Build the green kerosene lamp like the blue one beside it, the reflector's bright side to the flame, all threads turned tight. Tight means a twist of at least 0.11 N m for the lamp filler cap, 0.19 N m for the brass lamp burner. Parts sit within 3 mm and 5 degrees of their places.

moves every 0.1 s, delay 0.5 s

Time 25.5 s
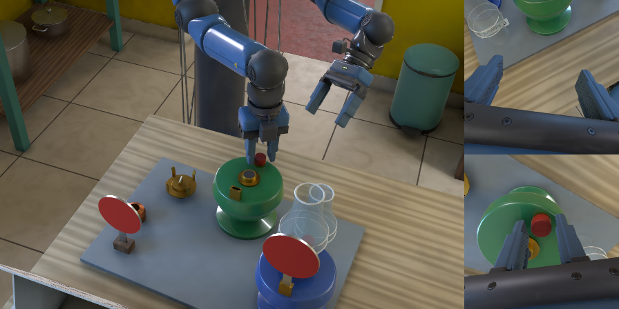C543 R524724487500600500590500543037e487678557 L561717514451566443448530580094e569693623

R500502500500491500500
hold
hold
hold
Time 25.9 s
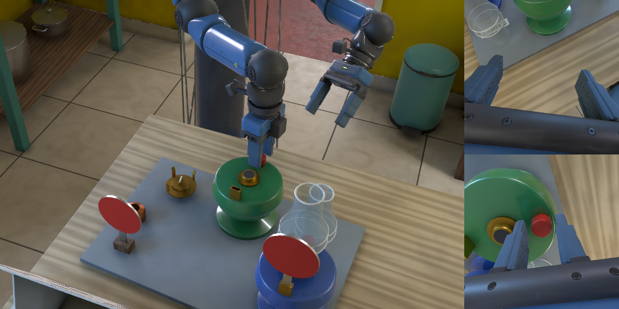C543 R524724487500600500550500587037e487677557 L561717514451566443448530580094e569693623

R500499500
hold
hold
R500500500500508500500
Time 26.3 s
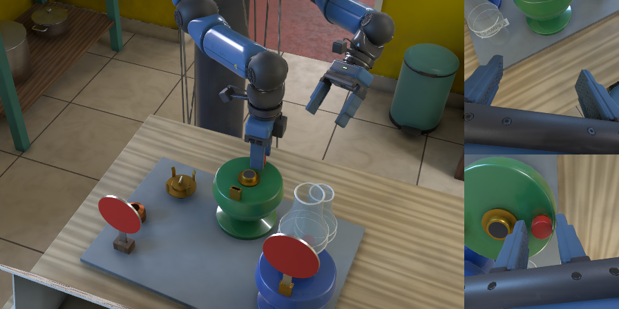C543 R525725487500600500534500594026e487678557 L561717514451566443448530580094e569693623

R500500500500517500500
R500500500499527500500
R500500500500537500500
R500500500500545500500
R500500500500550500500
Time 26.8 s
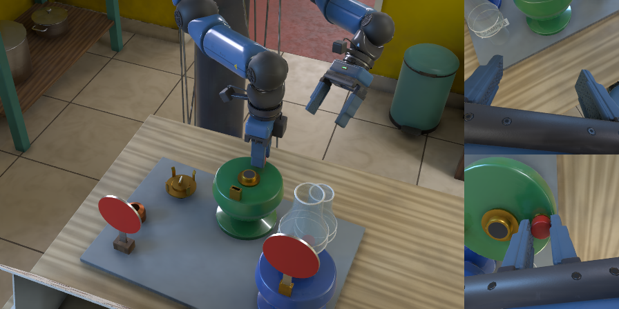C543 R525725487500600500539500592025e487677557 L561717514451566443448530580094e569693623

R500501500500552500500
R500501501500553500500
R500501501500553500500
R500502501500553500500
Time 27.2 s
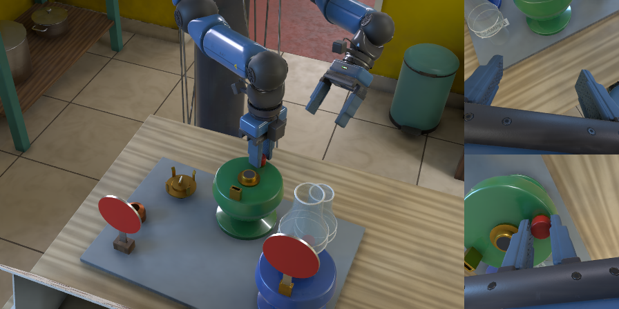C543 R524725487500600500581500559025e487678557 L561717514451566443448530580094e569693623

R501502501500553500500
R501503501500553500500
R501503500500553500500
R501504500501553500500
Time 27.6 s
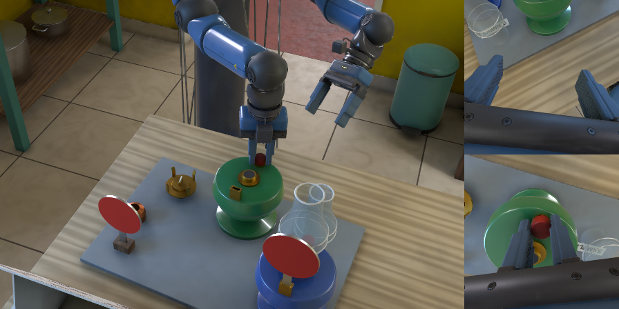C543 R524725487500600500598500482025e487678557 L561717514451566443448530580094e569693623

R501504500500553500500
R501504500500552500500
R501504500500547499500
R501504500500540499500
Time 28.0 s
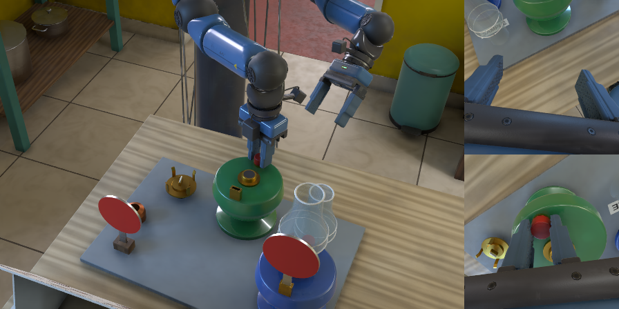C543 R524726487500600499563500422025e487678557 L560717514451566443448530580094e569693623

R501504500500529500500
R501504500500519500500
R501503500500510500500
hold
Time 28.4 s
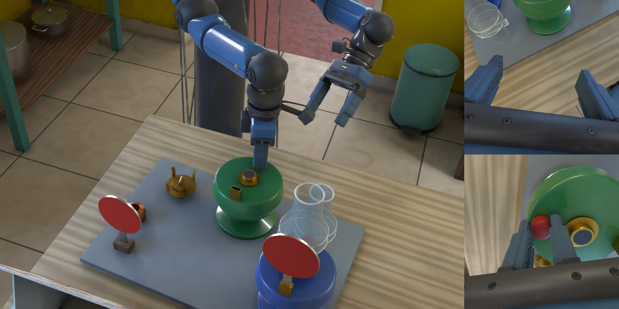C543 R524726487500600500481500402025e487678557 L560717514451566443448530580094e569693623

hold
R500501500501499500510
R500499500501499500512
R500498500
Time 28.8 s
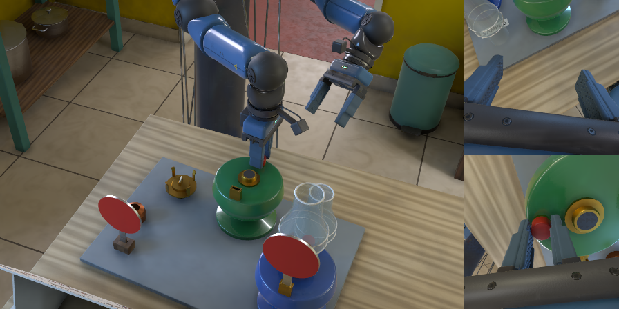C543 R524726487500600499452499413025e487678557 L561717514451566443448530580094e569693623

hold
hold
hold
hold
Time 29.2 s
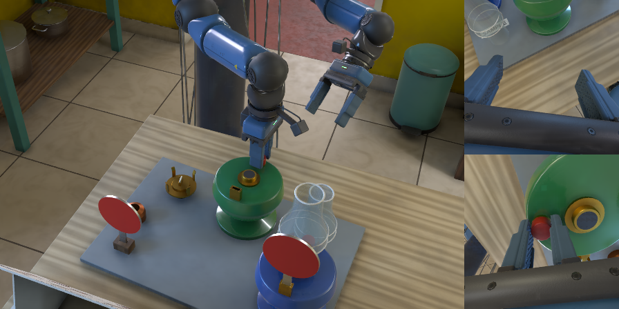C543 R524726487500600500452500412033e487678557 L561717514451566443448530580094e569693623

hold
hold
hold
hold
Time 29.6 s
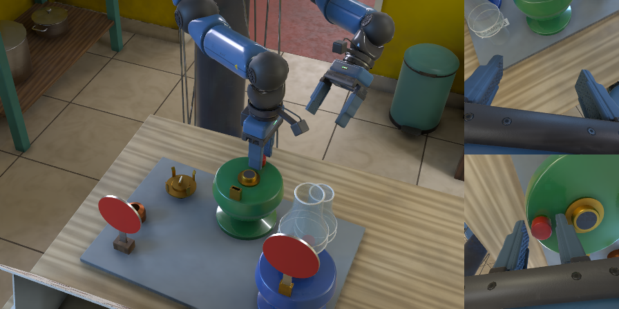C543 R524725487500600500452500412037e487678557 L561717514451566443448530580094e569693623

R500501500
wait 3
R500492501
R499486501499498500500
R495485501498488499500
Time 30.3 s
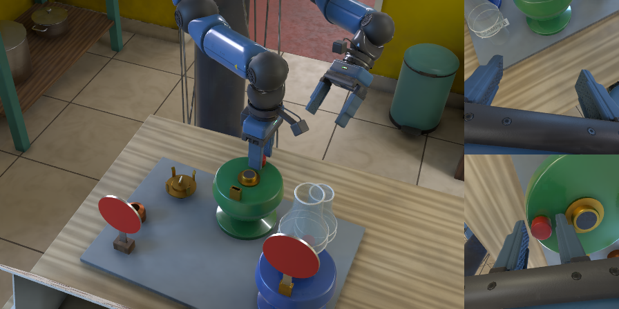C543 R524726487500600500452500412037e487677557 L561717514451566443448530580094e569693623

R489486502496477499500
R482490502493463499500
R477495503491452500517
R474498503489447502500
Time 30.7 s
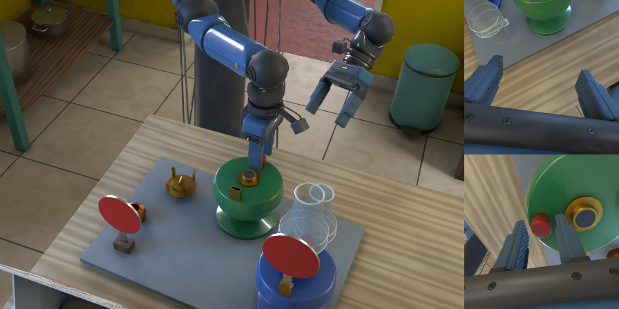C543 R524723487500600500453500412037e487678557 L561717514451566443448530580094e569693623

R474499503489446504500
R474500503490447507500
R474502503491448508500
R474504502493449510500
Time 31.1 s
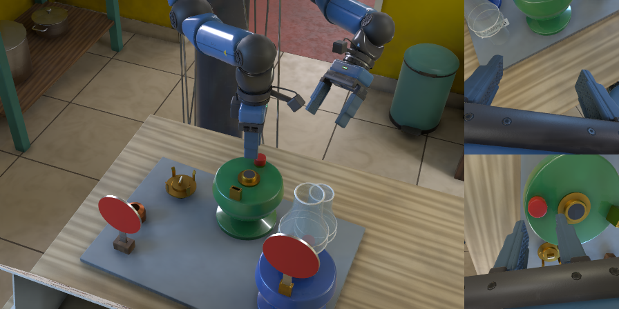C543 R517718488504599490504490401037e482682563 L561717514451566443448530580094e569693623

R474505502495449512500
R474507503498448512500
R475510504500447513500
R476513504502446512500
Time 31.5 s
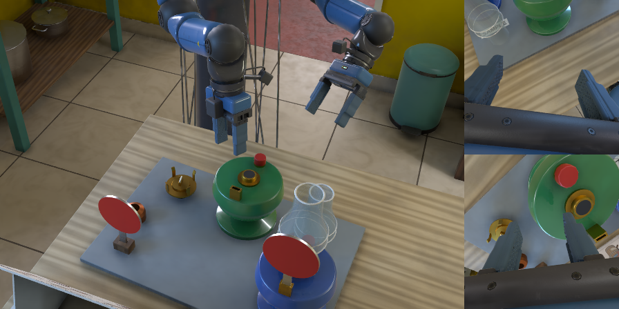C543 R505718489508598479576481438054e474687572 L561717514451566443448530580094e569693623

R478515503504446511500
R479517503505446510500
R481520504506446509500
R484522504507453507500
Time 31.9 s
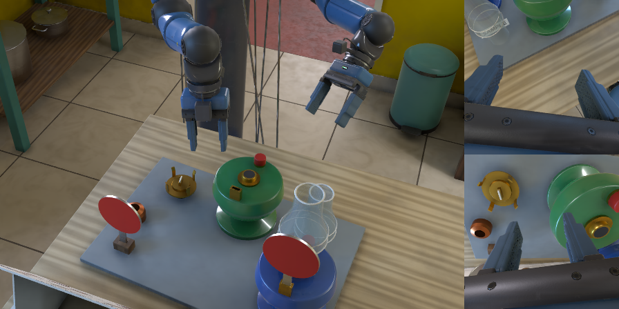C543 R494722491506598481599496512054e470689575 L561717514451566443448530580094e569693623

R487522503506463504500
R492518501504476502500
R496513501502488501500
R499507501
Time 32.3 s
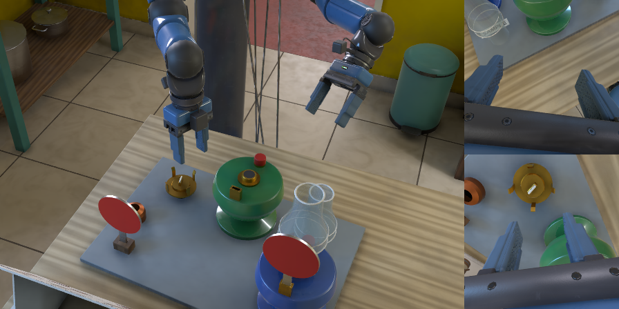C543 R485728492503600491566505575054e469689574 L561717514451566443448530580094e569693623

R500503501500499500500
hold
R500499500
hold
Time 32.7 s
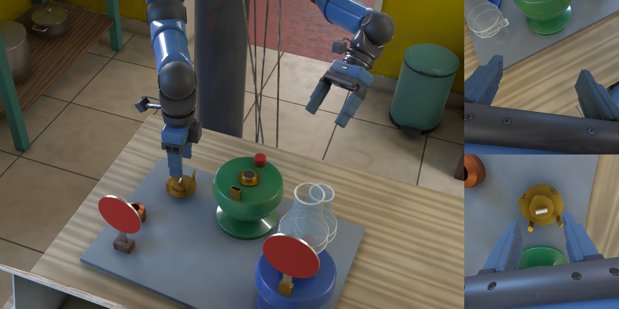C543 R481738493500600500522500598054e468688572 L561717514451566443448530580094e569693623

hold
R500505500
R500511500
R500517501
R500521500
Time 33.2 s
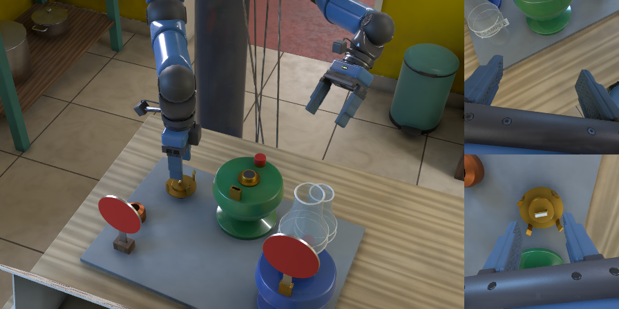C543 R480739493500600500521500598054e468688572 L561717514451566443448530580094e569693623

R500521500
R500517500
R500513500
R500509500
hold
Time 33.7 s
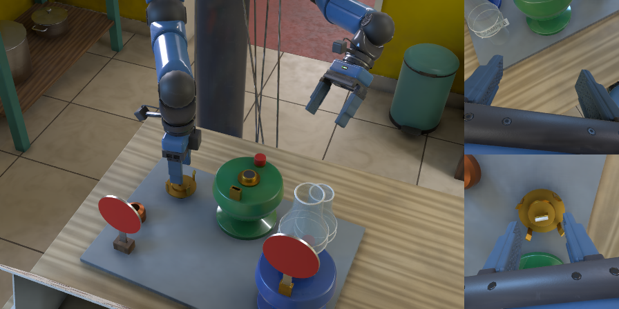C543 R480745493500600500521500598054e468688572 L561717514451566443448530580094e569693623

hold
R500500501499500500480
hold
hold
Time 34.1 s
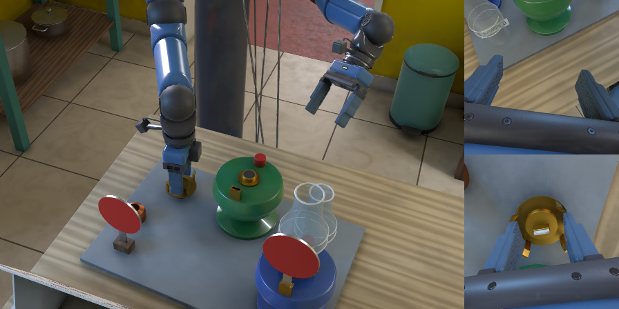C543 R480751493500600501521499598054e468688572 L561717514451566443448530580094e569693623

hold
hold
hold
hold
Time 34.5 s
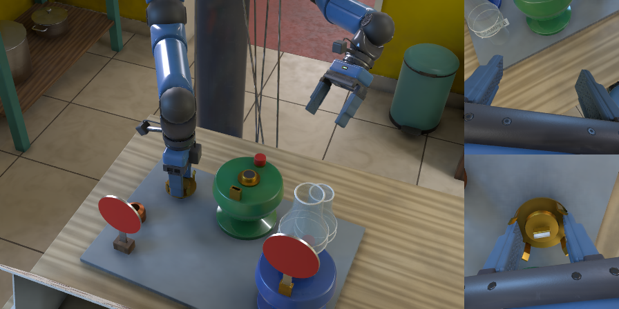C543 R480753493500600500521500598054e468688572 L561717514451566443448530580094e569693623

hold
R500491500500499500490
R501481499500497500500
R503469496497490500500
R506457492494481500500
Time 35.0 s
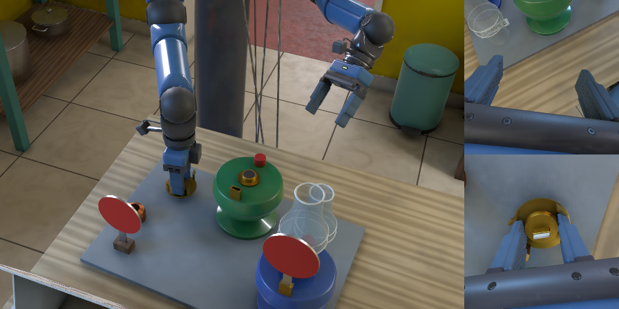C543 R480752493500600500521500598042e468688572 L561717514451566443448530580094e569693623

R511450489492471501500
R516448485490463501500
R523450481491460502500
R530455478493460504500
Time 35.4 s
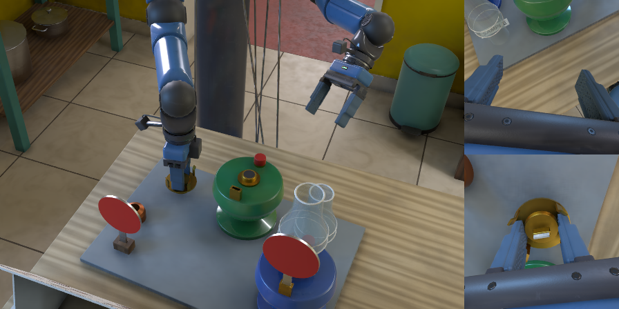C543 R481744492500600497514503599041e468688573 L561717514451566443448530580094e569693623

R537466477495461505500
R542476477496463504500
R539486479497469503500
R532494484499476502500
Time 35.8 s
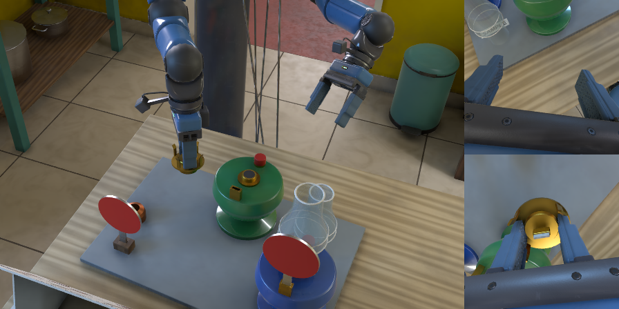C543 R488722486503599484462516591041e470687570 L561717514451566443448530580094e569693623

R520502491499485501500
R510506495499492500500
R503505499500497500500
hold
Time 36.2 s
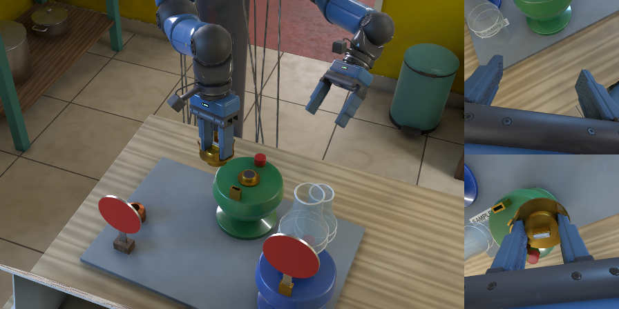C543 R505711476506598481419516556041e478681558 L561717514451566443448530580094e569693623

hold
hold
R504500501502500501500
R508501503505500502500
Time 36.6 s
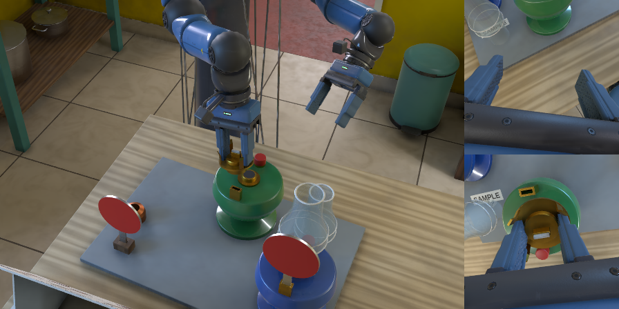C543 R511712473508598482411515543041e480678555 L561717514451566443448530580094e569693623

R512503504509500504500
R514505505511501505500
R512509504509501504500
R509512503506500503500
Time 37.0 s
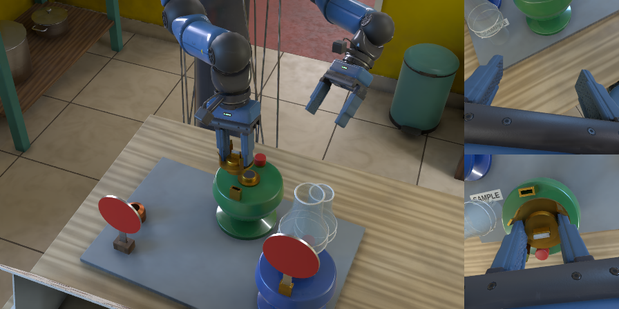C543 R511712473508598482411515543041e480678555 L561717514451566443448530580094e569693623

R504511502503500501500
R501509501501500500500
R499507501
R500505500
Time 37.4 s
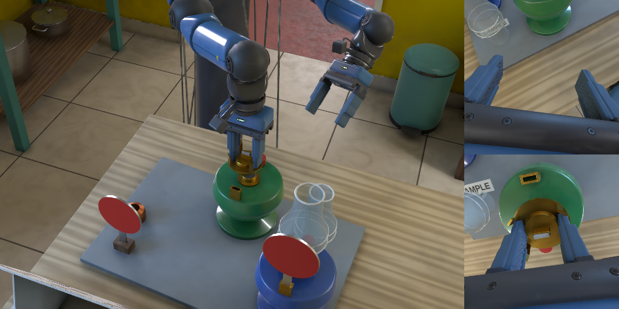C543 R517715475501600497411502545041e486672549 L561717514451566443448530580094e569693623

hold
hold
R500503500
hold
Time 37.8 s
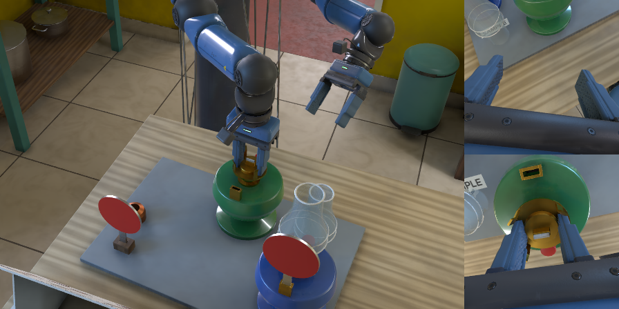C543 R518720475500600500411500545042e487671548 L561717514451566443448530580094e569693623

R500503500500501500500
R500503500500508500500
R500503500500517500500
R500503500500529500500
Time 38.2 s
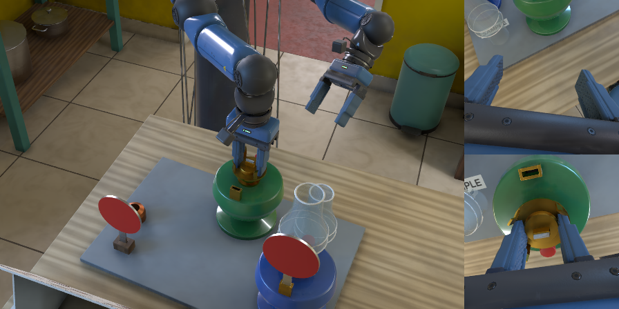C543 R518720475500600500411500545041e487671548 L561717514451566443448530580094e569693623

R500503500500539500500
R500503500500548500500
R500503500500554500500
R500503500500556500500
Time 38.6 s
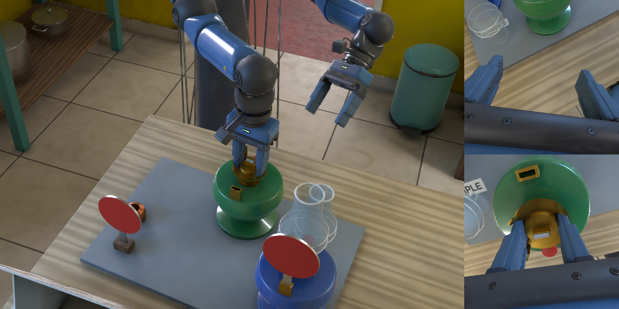C543 R518720475500600500417500556041e487671548 L561717514451566443448530580094e569693623

R500503500500556500500
R500503500500556500500
R500503500500557500500
R500503500500557500500
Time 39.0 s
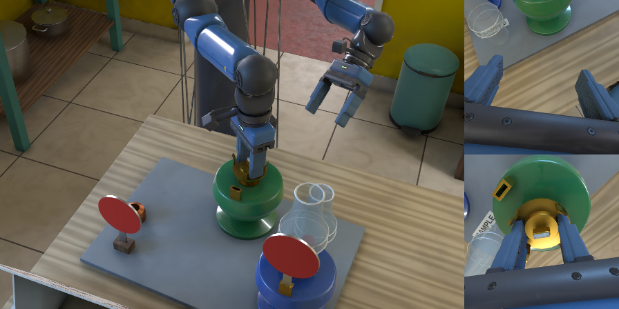C543 R518720475500600500473500596041e487671548 L561717514451566443448530580094e569693623

R500503500500556500500
R500503500500557500500
R500503500500557500500
R500503500500556500500
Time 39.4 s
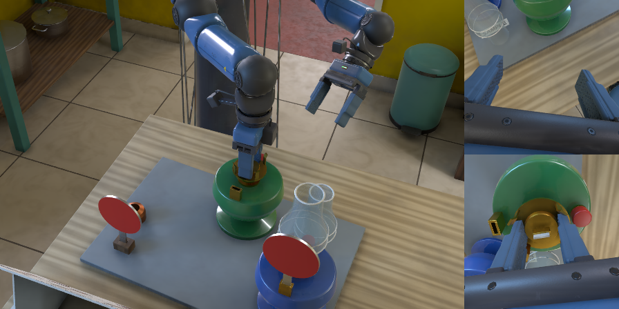C543 R518720475500600500555500583041e487671548 L561717514451566443448530580094e569693623

R500503500500556500500
R500503500500557500500
R500503500500557500500
R500503500500557500500
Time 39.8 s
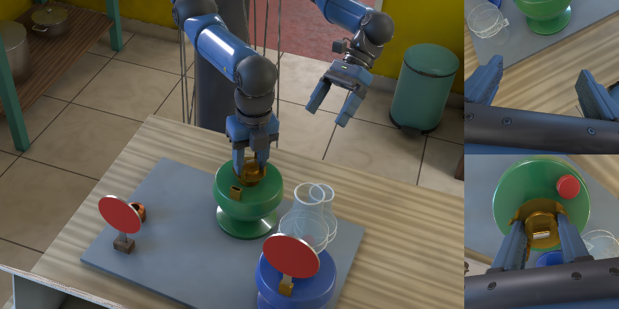C543 R518720475500600500599500513041e487671548 L561717514451566443448530580094e569693623

R500503500500557500500
R500502500500556500500
R500502500500556500500
R500502500500557500500
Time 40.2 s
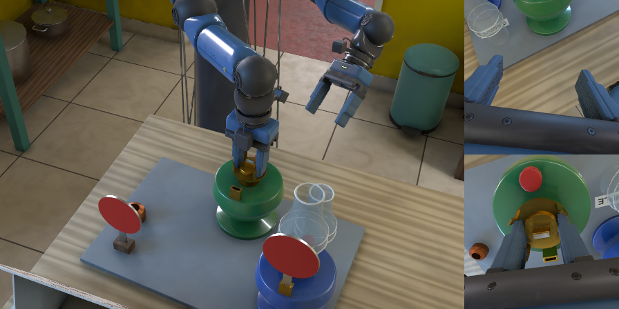C543 R518720475500600500575500434041e487671548 L561717514451566443448530580094e569693623

R500501500500556500500
R500501500500550500500
R500500500500542500500
R500500500500530500500
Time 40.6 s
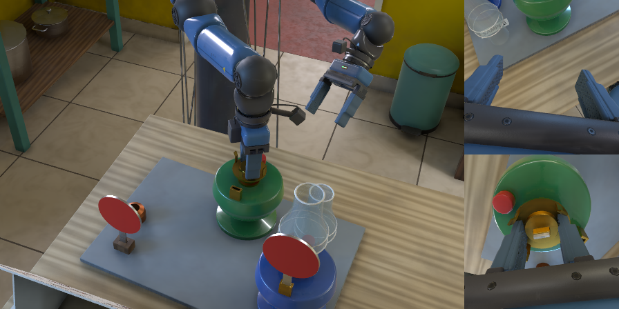C543 R518720475500600500499500400041e487671548 L561717514451566443448530580094e569693623

R500500500500519500510
R500500500500510500506
R500499500500503500540
R500499500500500500540
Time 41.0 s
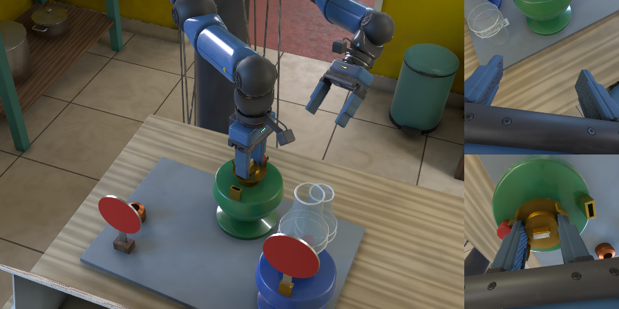C543 R518720475500600500430500428041e487672548 L561717514451566443448530580094e569693623

R500499500500500500540
R500499500500500500538
hold
hold
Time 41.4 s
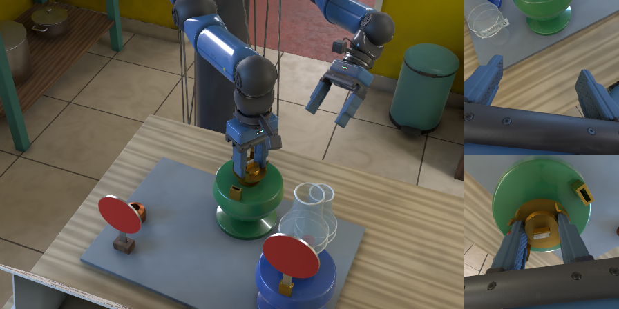C543 R518720475500600500418500442041e487672548 L561717514451566443448530580094e569693623

hold
hold
hold
hold
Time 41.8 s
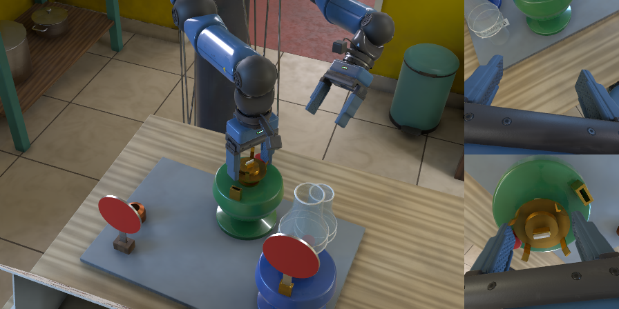C543 R518720475500600500418500442081e487672548 L561717514451566443448530580094e569693623

R500499501500491500500
R500498501500482500500
R500499500500472500500
R500499500500462500500
R500499500500453500500
R500500500500447500500
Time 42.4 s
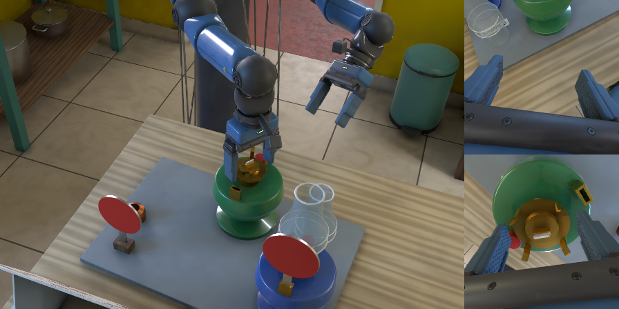C543 R518720475500600500418500442085e487672548 L561717514451566443448530580094e569693623

R500500500500445500500
R500500500500445500500
R500499500500445500500
R500499501500445500500
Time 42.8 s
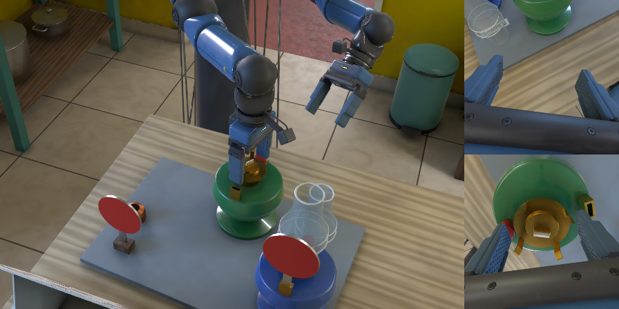C543 R518720475500600500449500414085e487672548 L561717514451566443448530580094e569693623

R500500501500445500500
R500500500500445500500
R500500500500444500500
R500500500500445500500
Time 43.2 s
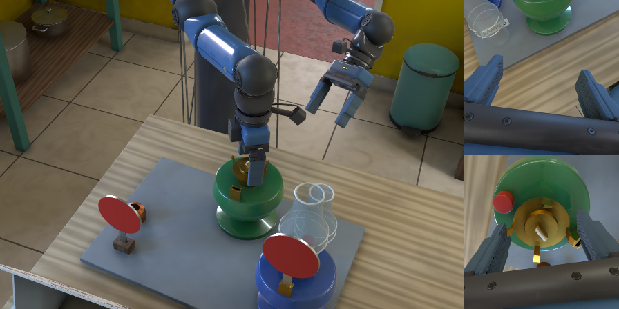C543 R518720475500600500539500408085e487671548 L561717514451566443448530580094e569693623

R500500500500445500500
R500499500500445500500
R500499500500445500500
R500500500500445500500
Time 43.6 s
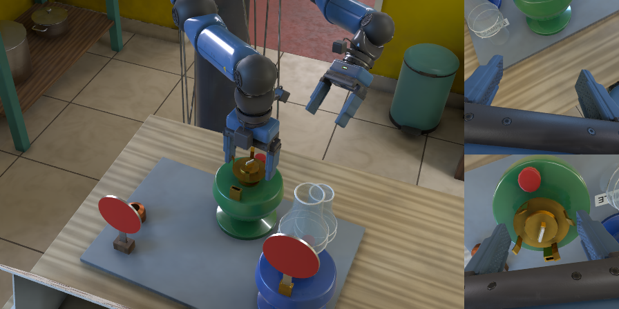C543 R518720475500600500595500468085e487671548 L561717514451566443448530580094e569693623

R500500501500445500500
R500499501500445500500
R500500500500445500500
R500500500500446500500
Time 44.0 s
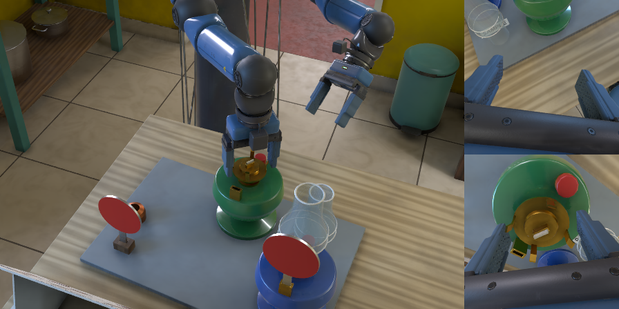C543 R518720475500600500586500550085e487671548 L561717514451566443448530580094e569693623

R499500500500451500500
R500500500499459500500
R500501500499470500500
R500502501500481500460
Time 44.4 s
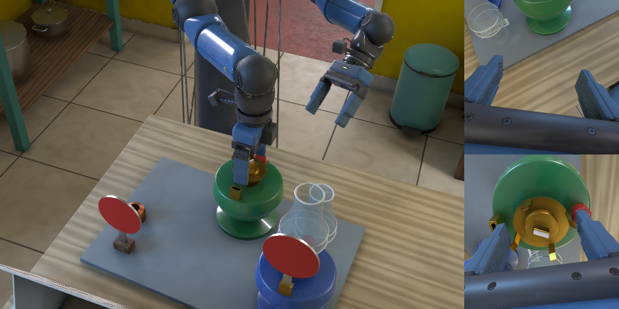C543 R518720475500600500519500598085e487671548 L561717514451566443448530580094e569693623

R500502501500491500460
R500501500500497500460
R500500500500500500460
R500499500500501500490
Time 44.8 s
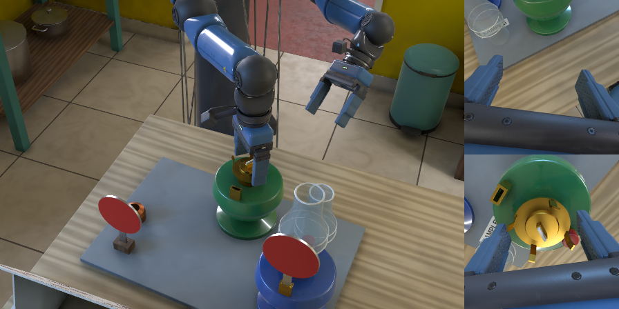C543 R518720475500600500452500588085e487672548 L561717514451566443448530580094e569693623

R500499500500500500490
R500501500500500500484
R500500500
hold
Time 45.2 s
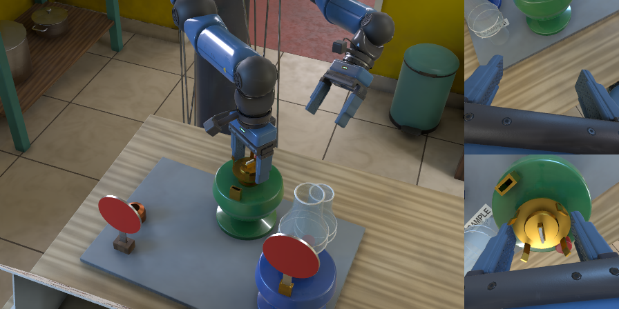C543 R518721475500600500441500581071e487672548 L561717514451566443448530580094e569693623

hold
hold
hold
hold
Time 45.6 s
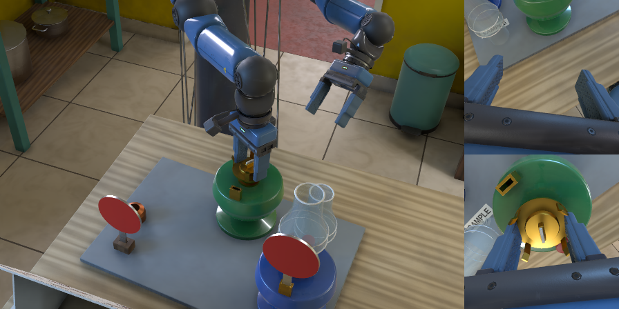C543 R519720475500600500442500581061e487671548 L561717514451566443448530580094e569693623

R500500500500500500490
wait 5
R500501500500508500500
R500501500500518500500
R500501500500529500500
R500501500500538500500
R500501500500546500500
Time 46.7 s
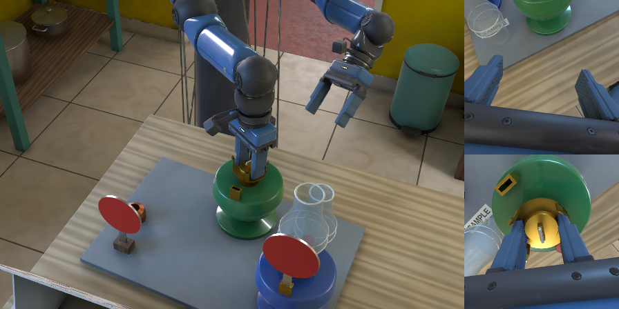C543 R518720475500600500442500581041e487672548 L561717514451566443448530580094e569693623

R500501500500553500500
R500501500500555500500
R500501500500555500500
R500501500500556500500
